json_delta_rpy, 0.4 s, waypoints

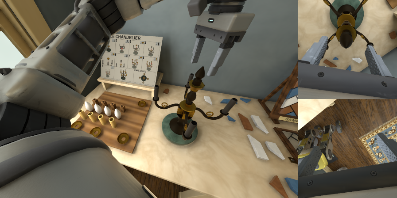R 250 -390 441, 0 0 -100, 0 -100 0, 110. L 436 89 377, 1 0 -100, 64 77 0, 75. Base. Head 36 44. Camera 106 49 509, 58 43 -69, 59 -80 0

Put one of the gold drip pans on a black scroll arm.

{"right": {"position": {"x": 0.1, "y": 0.1, "z": 0.2}}, "left": {"position": {"x": -0.4, "y": 72.6, "z": 5.5}, "rotation": {"roll": 0.1, "pitch": 0.0, "yaw": 9.1}}}
